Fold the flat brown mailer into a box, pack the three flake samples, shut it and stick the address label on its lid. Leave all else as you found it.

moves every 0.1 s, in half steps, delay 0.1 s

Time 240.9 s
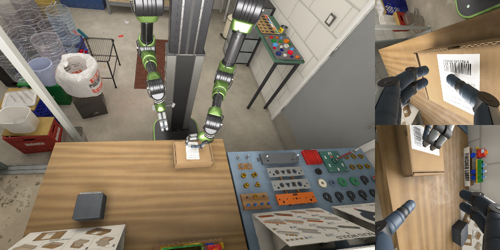C556 R496717389526566430508426433074t500453646i512545647m488545647e460670499 L537737376437578498577561480030t500524645i512477647m488477647e579681466

L523526530t500499500
L510528513t500499500
L504516505
L501494502
L494476502t500503501
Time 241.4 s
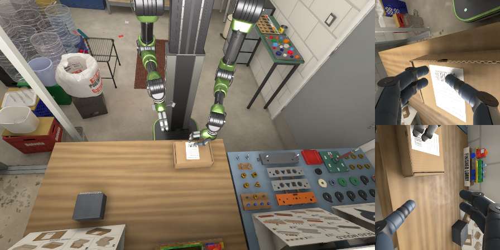C556 R496717389526566429508426433074t500453646i512545647m488545647e460670499 L541740381437578498577561480027t500521645i512477647m488477647e580681470

L459474498t500504501
L421482494t500501500
L422506493
L449526496
L480528500
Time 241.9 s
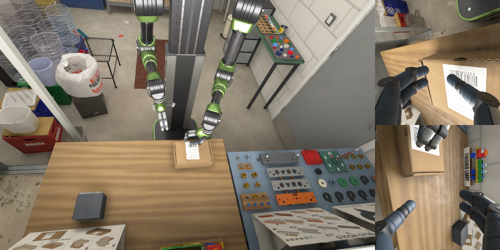C556 R496717389526566429508426433074t500453646i512545647m488545647e460670499 L531738380438578498577561480030t500524646i512477647m488477647e578681467

L496514501
L500492503
L500474503t500504501
L500462503t500504501
L500460500t500501500
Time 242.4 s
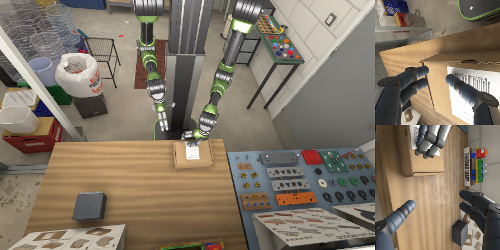C556 R496717389526566430508426433074t500453646i512545647m488545647e460670499 L529738380437578498577561480030t500524645i512477647m488477647e578681466

L501472502
L501484502
hold
hold
hold
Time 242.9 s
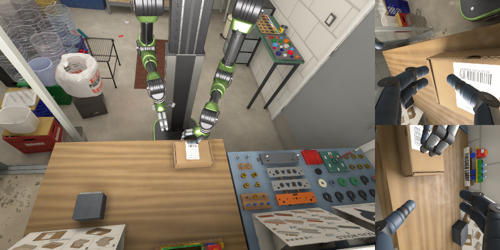C556 R496717389526566430508426433074t500453646i512545647m488545647e460670499 L529734380437578498577561480030t500524645i512477647m488477647e578681467

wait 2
L523468508497496500500t500508500i500492500m500492500
L550440513495494496500t500516500i500484500m500484500
L587436520491488494500t500521500i500478500m500479500
L614454525487486492500
L630472527487482492500m500490500
